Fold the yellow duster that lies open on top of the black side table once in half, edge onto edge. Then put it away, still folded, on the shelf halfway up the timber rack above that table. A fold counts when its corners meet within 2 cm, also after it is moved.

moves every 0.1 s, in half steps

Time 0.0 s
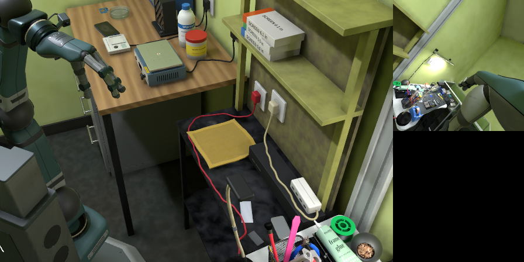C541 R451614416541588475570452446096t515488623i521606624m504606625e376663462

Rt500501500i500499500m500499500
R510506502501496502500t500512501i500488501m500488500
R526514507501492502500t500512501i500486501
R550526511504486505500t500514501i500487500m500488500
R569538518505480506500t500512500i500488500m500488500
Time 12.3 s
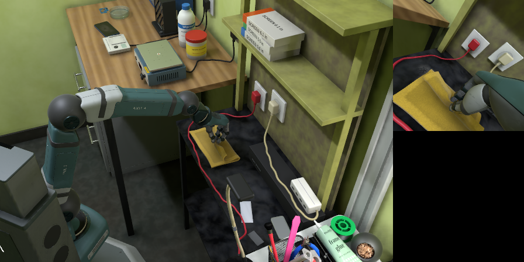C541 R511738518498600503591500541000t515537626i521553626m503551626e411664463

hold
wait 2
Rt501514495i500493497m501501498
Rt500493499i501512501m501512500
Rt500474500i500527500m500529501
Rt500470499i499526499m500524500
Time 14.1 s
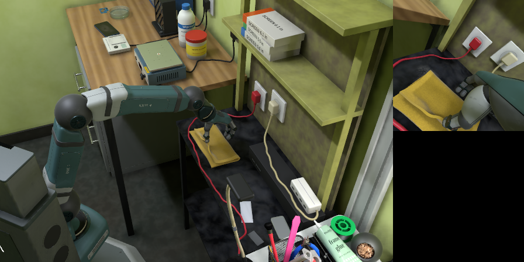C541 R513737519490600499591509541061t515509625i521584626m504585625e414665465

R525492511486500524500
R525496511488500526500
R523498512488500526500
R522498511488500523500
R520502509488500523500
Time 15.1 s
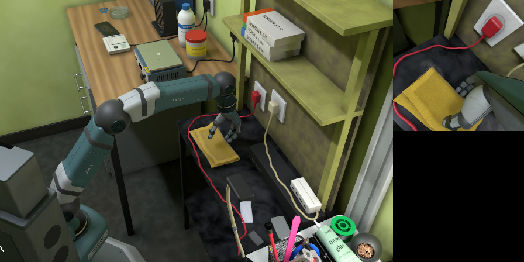C541 R513738520456588482580548535061t515509625i521584626m504585625e437679476

R451494478500500500500
R451492478
R451490478502500499500
R451488478502500496500
R451486478503500495500
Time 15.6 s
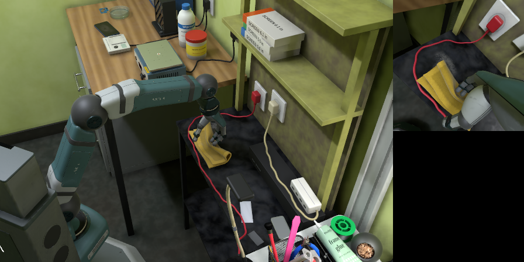C541 R500735514458589483581546536061t515509625i521584626m504585625e423669469

R452488477505500491500
R455490480505500488500
R471484487509500485500
R492478496509500482500
R510478502511500478500
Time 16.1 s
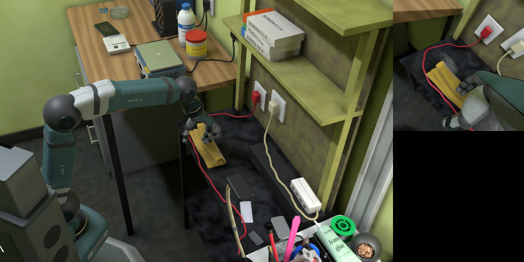C541 R494731511470595489587531539061t515509625i521584626m504585625e408663462

R522478508514500476500
R533484515514500473500
R544492518514500473500
R546502522512500477500
R542510520510500481500
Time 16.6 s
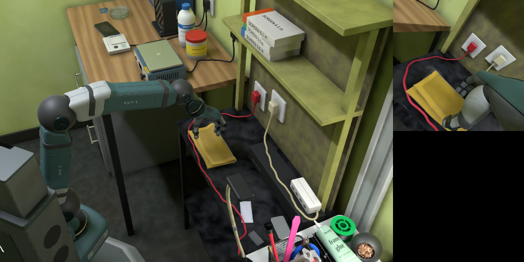C541 R505729516492600500591507541061t515509625i521584626m504585625e405663460

R530514514509500485500
R518514506505500491500
R510508502
R503504500
hold
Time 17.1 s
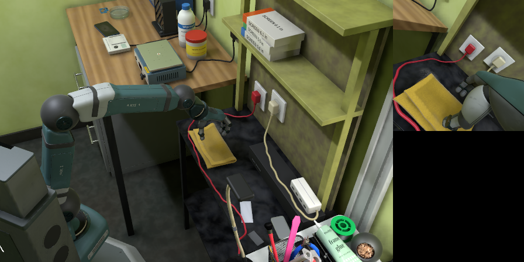C541 R508732517498600503591500541061t515509625i521584626m504585625e407663461

hold
R508512504508504491500
R514526507514506483500
R514532507516506479500
R514530507515506480500
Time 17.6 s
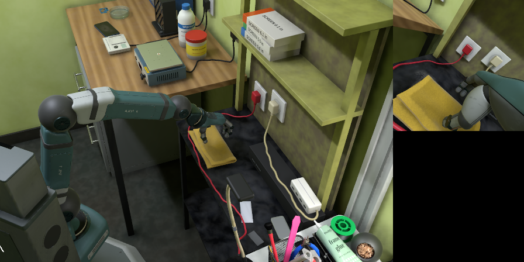C541 R511737519510599513592486537061t515509625i521584626m504585625e406663460

R510524502511504485500
R504518502506502492500
R496512498
R490510498
R488504495
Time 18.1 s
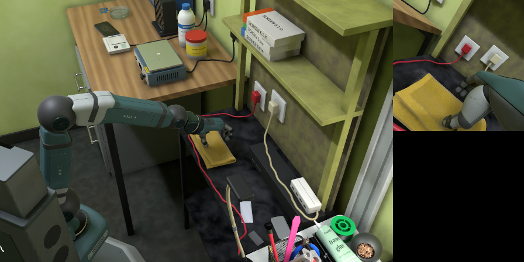C541 R511741519516597517592480535060t515509625i521584626m504585625e405663460

R488502495
R492502496
Rt500500499
R498500501
hold
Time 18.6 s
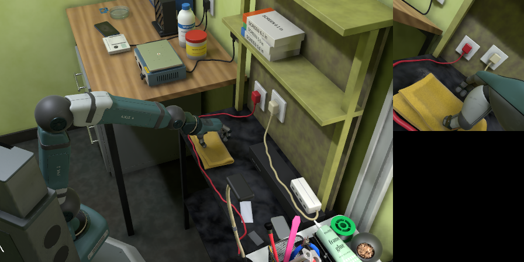C541 R510741519515597517592480535060t515510624i521584626m504585625e404662459

hold
hold
R500492500500502503500
R501486502499502506500
R499486506494500515500
R496490508489500525500
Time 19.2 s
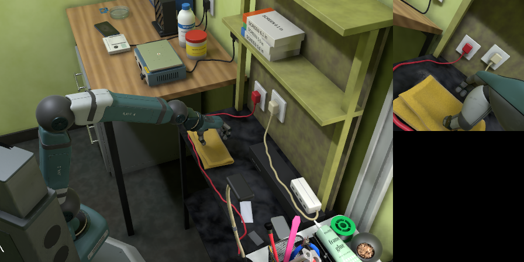C541 R509739519507599514593488535060t515510624i521584626m504585625e405662460

R496494508487500529500t500500501
R496498508487500529500
R496504508487500529500
R495508507489500525500
R495510504
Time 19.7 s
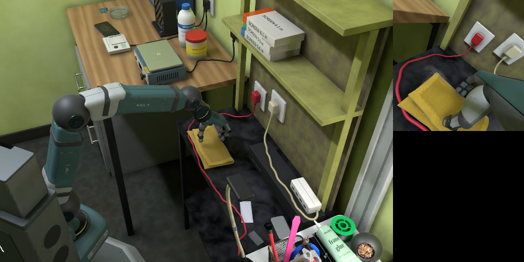C541 R507739521484599503593514534060t515509625i521584626m504585625e413665465

R496512501498500504500
R493508498
R489504496
R486500496
R487500497
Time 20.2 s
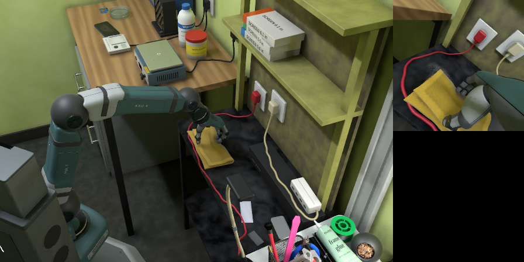C541 R505741520483599503593515534060t515510625i521584626m504585625e412665464

R493500498
hold
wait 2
Rt500511500i500489500m500488500
R504502502
R507502502t500510500i500490500m500493500
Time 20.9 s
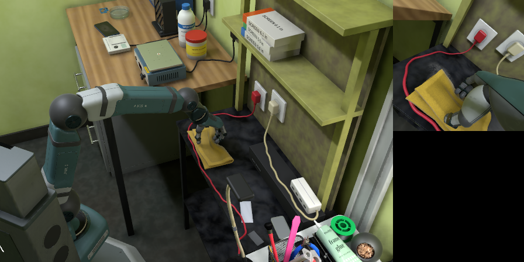C541 R504741520483599503593515534044t515517625i521576626m504576625e412665464

R507502502t500504499i500497499m500498499
R504502502i500498500m500498500
R504502502t500503499i500496499
R507502502t500499500i499500500m500501500
R507502502t500505500i500497500m500499500
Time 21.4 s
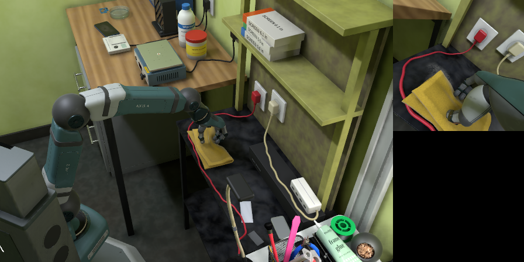C541 R506741520483599503593515534035t515522624i521571625m504573625e413665465

R505502503t500499500i500501500
R504502502i500501500
R503504500504500492500
R499504498509500485500
R495504497509500482500m500501500
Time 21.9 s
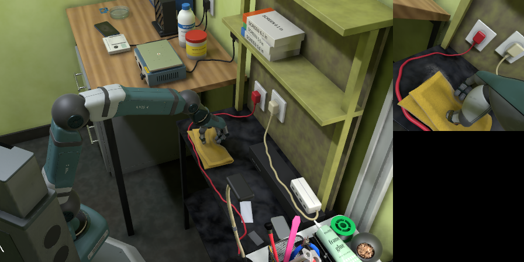C541 R507742521488599505593509535035t515521624i521572625m504571625e412665464

R496506498509500485500
R497504500505500491500
R500502500502500496500m500501501
R500502500
Rt500504500i500498500m500499500
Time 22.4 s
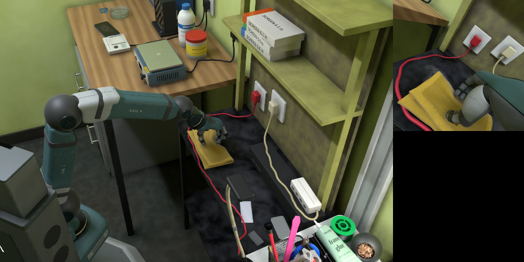C541 R507743520496599509594500535036t515521624i521572625m504572625e409664462

Rt500506499i500496499
R497502500500500500500t500502500i500501500m500502500
R494502499t500492500i500508500m500508500
R493502498t500486501i500513501m500511500
R493502498t500486500i500511500m500510500
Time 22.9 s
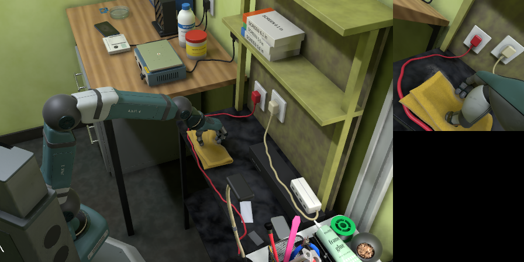C541 R506743520496599510594500535049t515516624i521580625m504579625e408663462

Rt500489500i500508500m500508500
R494500499t500492500i500505500m500506501
R493500498t500494500i500501500m500505501
R493500498i500499500
R496502498t500498500i500498500
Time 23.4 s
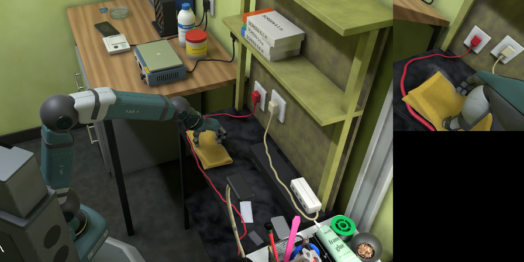C541 R504743520496599510594500535063t515507624i521584625m504586625e407663461

R497502500t500504500i500498500m500499500
Rt500510500i500496500m500497500
Rt500514500i500493500m500495500
Rt500512499m500495499
Rt500507500i500495500m500495500
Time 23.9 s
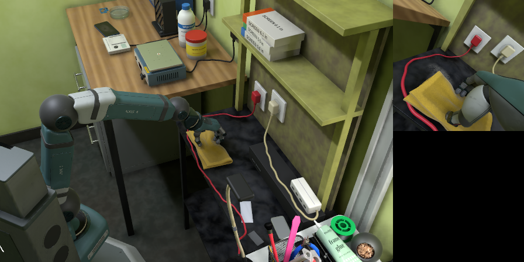C541 R504743519496599510594500535044t515520624i521578625m504582625e406663461

Rm500495500
Rt500501500i500498500
Ri500498500m500497500
Rt500499500m500498500
R500492500m500498500
R500482500
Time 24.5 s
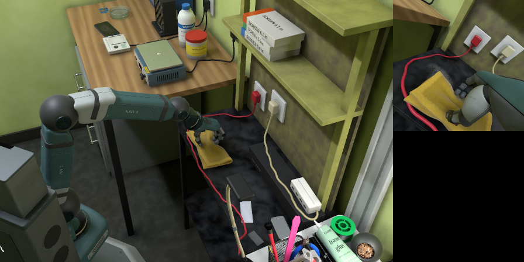C541 R504742519496599510594500535040t515521624i521575625m504577625e406663461

R500478500
R500478500
R500484500t500490500i500509500m500507500
hold
Rm500506500
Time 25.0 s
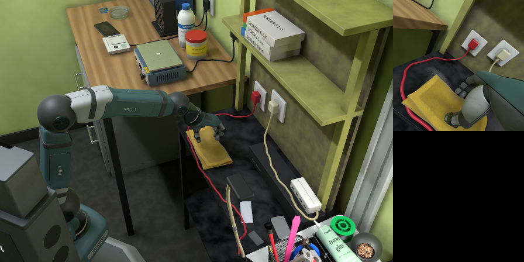C541 R504738519496599510594500535052t515514624i521581625m504581625e405663460

Rt500496500
Rt500506500i500496500m500496500
R509500495495500504500i500489500m500489500
R520500489490500510500
R527502486489500515500t500504500i500495500m500495500
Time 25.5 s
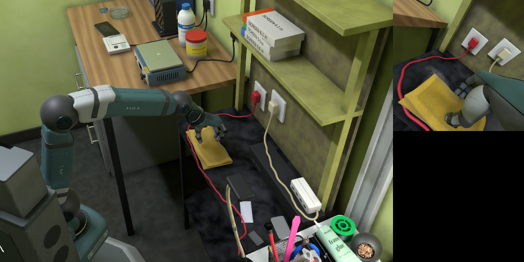C541 R506738518493600507594505535042t515517624i521574625m504574625e408663462

R527502483489500515500t500503500i500498500m500498500
R523508487490500510500t500503500
R515516490495498507500t500501500i500498500
R503516495497500503500t500501500i500499500
R495510494t500503500i500497500m500499500
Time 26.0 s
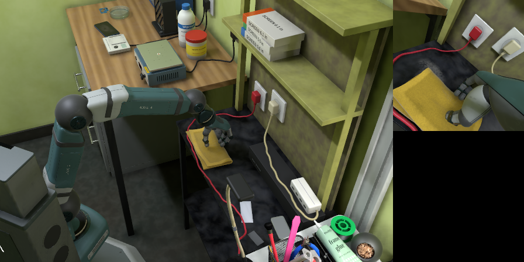C541 R510741515484599500593515535037t515520624i521572625m504572625e415665464

R488502495t500501500i500501500m500500501
R488500495i500501500m500501500
R489504496500500500500
R492506496
R500504500
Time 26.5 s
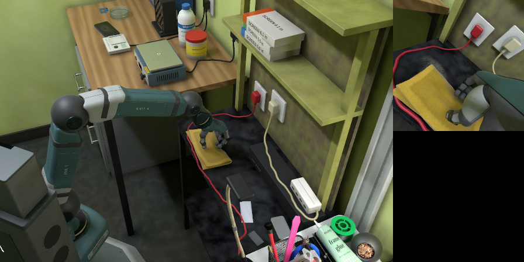C541 R507742514484599500593515535036t515521624i521572625m504573625e412665463

R508502504m500499500
R512502505
R512502505
R515500506
R514500504
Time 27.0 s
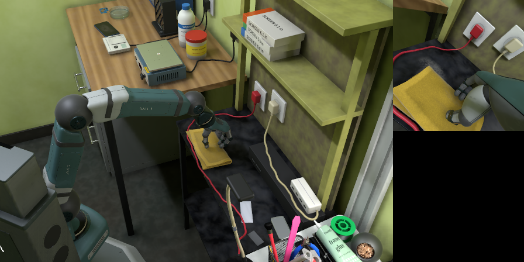C541 R510742515484599500593515535036t515521624i521572625m504571625e415666464

R508500504m500501501
Ri500501500
hold
hold
R507502502m500501500
R511502504
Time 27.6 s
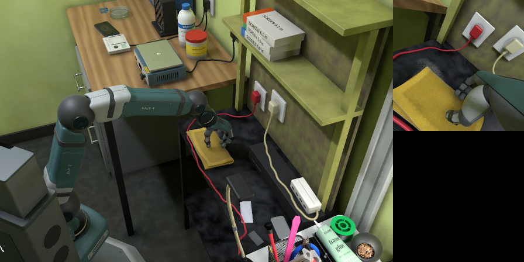C541 R512742516484599500593515535036t515521624i521572625m504572626e417666465

R514502504
R511500504m499502500
R510498502
R507496502
R500498500
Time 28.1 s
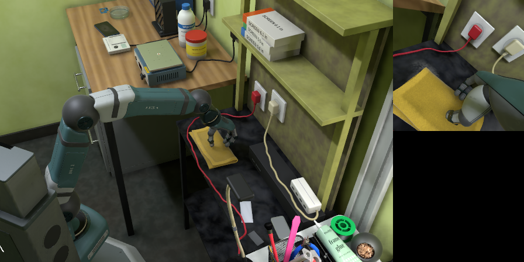C541 R514741517484599500593515535037t515521624i521572625m503573625e419667466

R490498498
R486498496m501500500
R488500495m501499500
R489502496502500496500
R489504496504500489500
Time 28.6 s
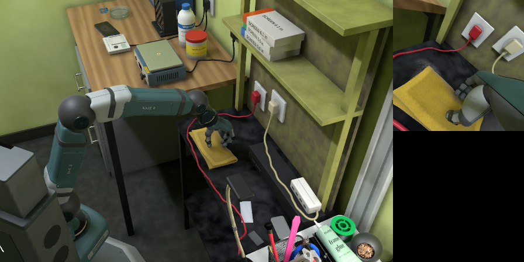C541 R512741516485599500593514535037t515521624i521573625m504573625e416666465

R490508498509500482500
R493508498509500480500
R496506498507500486500
hold
Ri500499500
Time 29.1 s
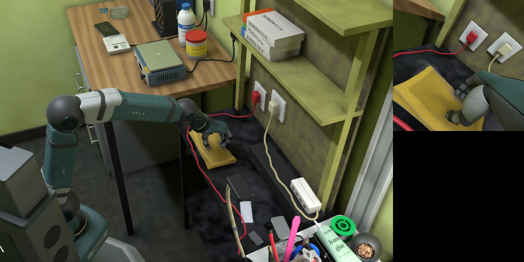C541 R511743515498600506594500535036t515521624i521573625m504572625e410664462

R500500500500500500500
Rt500493500i500506500m500507500
R497502500t500486500i500514500m499515500
R496502498t500484500m499516500
R493500498t500487500i500509500m500513500
R493502498t500491500i500502500
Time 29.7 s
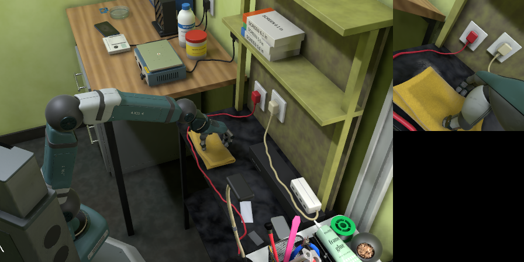C541 R510743515498600506594500535065t515507624i521586625m504588625e409664462

R493500498i500499500m500499500
R493500498t499499499i500498500m500495500
R493500498t499501499m500494500
R496500498t500502500
R496500498t500503500
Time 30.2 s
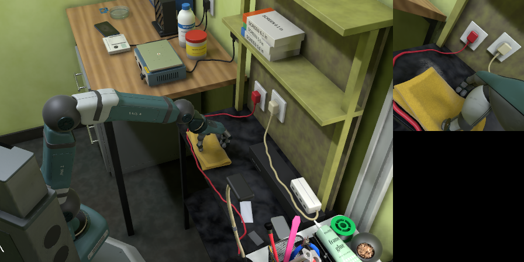C541 R508743514498600506594500535065t515505624i521585625m504585625e408663461

Rt500505501i500497500m500499500
Rt500512501i500492500m500496500
Rt501515499i500490499m500495499
Rt501510499i500493499
Rt500505499i500496500m500495500
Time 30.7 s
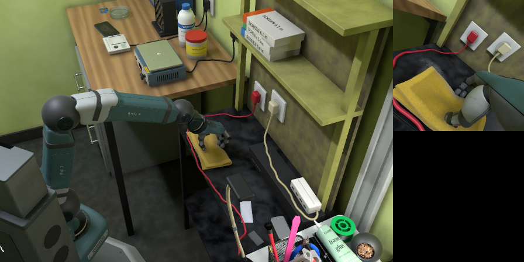C541 R508743514498600506594500535044t516519624i521575625m504580624e408663461

Ri500498500m500495500
Rt499500500
Ri500498500m500497500
hold
R500492500m500499501
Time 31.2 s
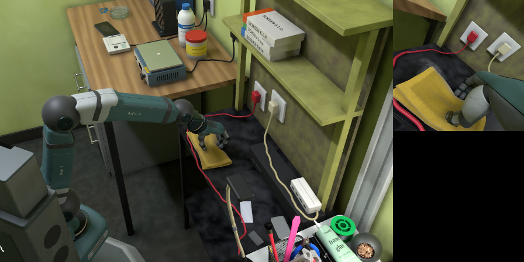C541 R508743514498600506594500535039t515519624i521572625m504574625e408663461

R498480501t500499501
R494474505503500500500
R490478510504502502500t500494500i500509500m500507500
R490486510t500491500i500512500m500510500
hold
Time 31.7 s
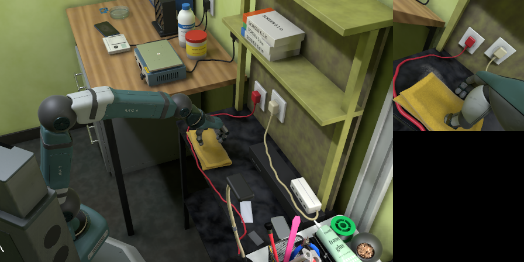C541 R506738516497600508594500534054t515512624i521581625m504582625e406663460

hold
hold
R500502500
R497512500503504500500
R496522498506508501500
R496524498504508502500
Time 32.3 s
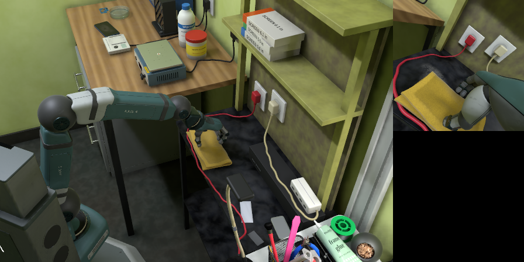C541 R506740516497599510595500532059t515510624i521584625m504584625e405663460

R499518498
R499512498
R500504500500500500500
hold
hold
Rt500506500i500494500m500495500
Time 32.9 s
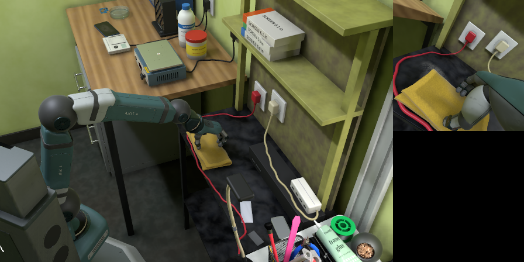C541 R505743516496599511595500530059t515510624i521584625m504584625e406663460

R500502500
Rm500495500
R500504500t500504500i500495500m500495500
Rt500504500m500495500
Rt500504500i500496500m500495500
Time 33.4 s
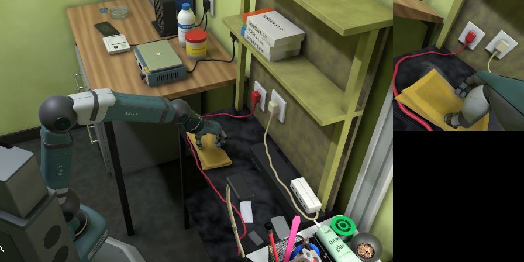C541 R505743516496599511595500530046t515516624i521576625m504577625e406663460

Rt500504500i500496500m500495500
Rt500504500i500496500m500495500
Rt500504500i500496500m500495500
R500504500t500505500i500496500m500495500
Rt500505500i500496500m500496500
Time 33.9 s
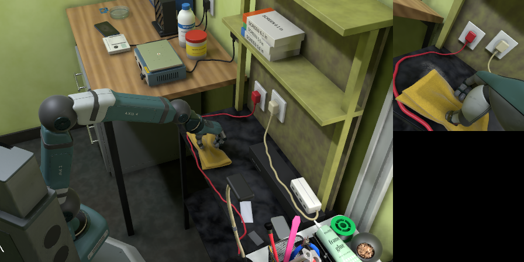C541 R505743516496599511595500530035t515520625i521570625m504570625e406663460

Rt500505500i500496500m500496500
R498504501t500506499i500496500m500496500
Ri500496500m500496500
Rt500505500i500496500m500496500
R500506500i500496500m500496500
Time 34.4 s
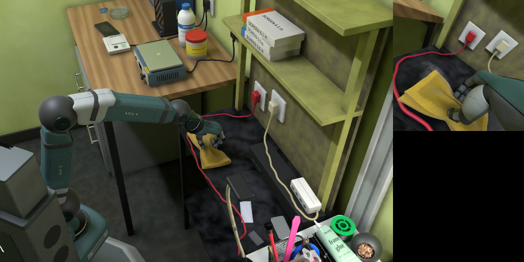C541 R505743516496599511595500530023t515526624i521564625m504565625e406663460

Rt500504500i500496500m500496500
R500504500500500500500t500505500i500496500m500501500
Rt500506500i500495500
R500506500i500495500
Rt500506500i500495500
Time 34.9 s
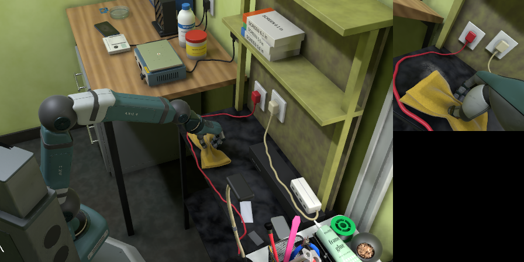C541 R505743516497599511595500530015t515531625i521559626m504563624e406663460

Rt500506500i500494500
Rt500507500i500493500
Rt500502499i500492499
R500506500t500505498i500494498
Rt501512497i499491497m500498500
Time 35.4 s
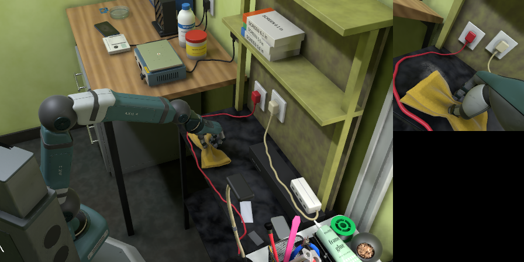C541 R506743516497599511595500530012t515532625i521554627m504564624e406663460

Rt501519495i499488496m500496500
Rt502522493i499486494m500496499
hold
Rt501521493i498486494m500496499
Rm500497499
R500504500
hold
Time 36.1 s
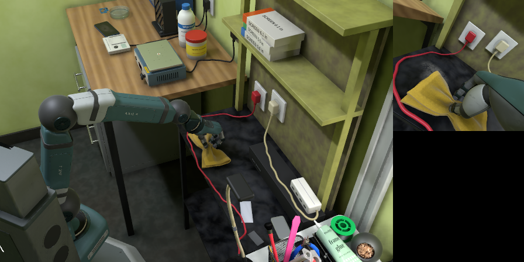C541 R505743516497599511595500530007t515535625i522554626m504561625e406663460

R500504500
R500500500
R500490500e500486500
R500478500e500472500
R500466500e501462502
R500458500e500458500
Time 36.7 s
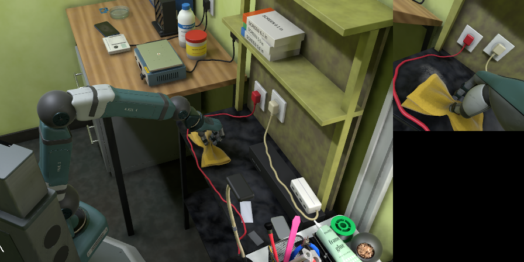C541 R505738516497599511595500530007t515536625i522554626m504561624e406658460

R500450500e497456500
R500448500e496456498
R500452500e499458498
R500458500e500458500
R500458500e500458500
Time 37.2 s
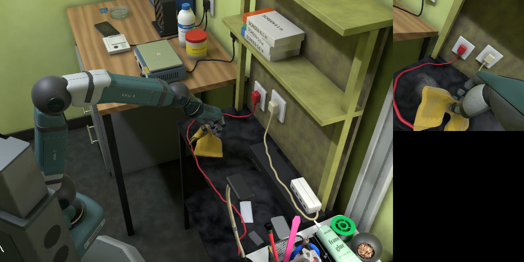C541 R505726516497599511595500530007t515536625i522554626m504561624e406647460

R500458500e500458500
R500456500e500458500
R500458500e500458500
R500458500e500458500
R500460500e500458500
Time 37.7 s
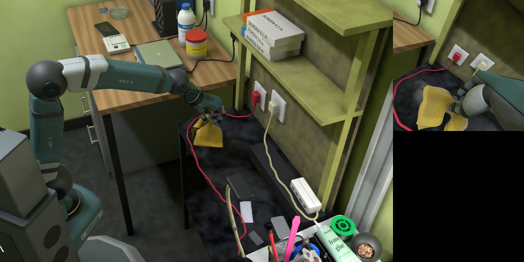C541 R505714516497599511595500530007t515536625i522554626m504561624e406635460

R498458501e500458500
R498460501e500458500
R500460500e500458500
R500458500e500458500
R500458500e500458500
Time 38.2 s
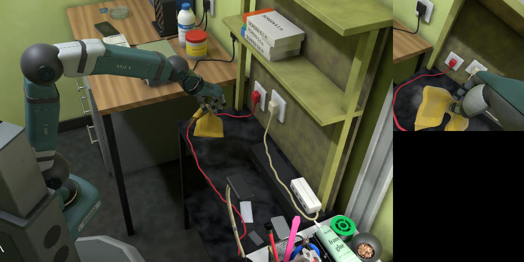C541 R505703516497599511595500530007t515536625i522554626m504561624e406624460

R500458500e500458500
R500458500e500458500
R500458500e500458500
R500458500e500458500
R501460502e501458502
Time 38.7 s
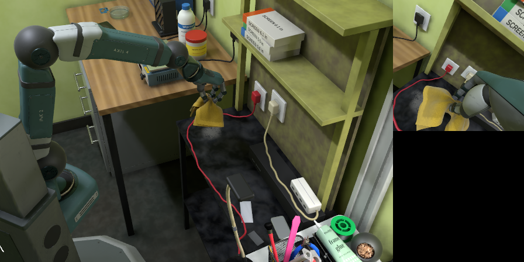C541 R505692516497599511595500530007t515536625i522554626m504561624e406613460

R501464502e503458500
R500472500e504462502
R500484500e501474502
R500494500
hold
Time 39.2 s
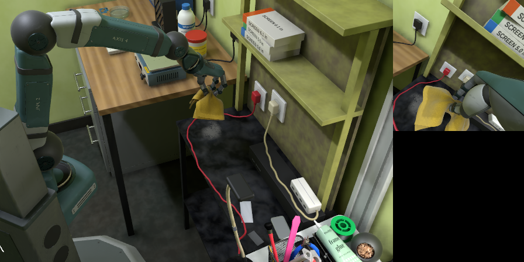C541 R506686516497599511595500530007t515536625i522554626m504561624e406605460

hold
hold
hold
hold
hold
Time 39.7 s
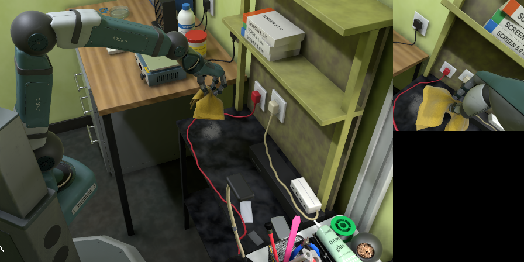C541 R506686516497599511595500530007t515536625i522554626m504561624e406605460

hold
hold
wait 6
R504486489502502499500
R510472474502506496500
R516454456502508493500
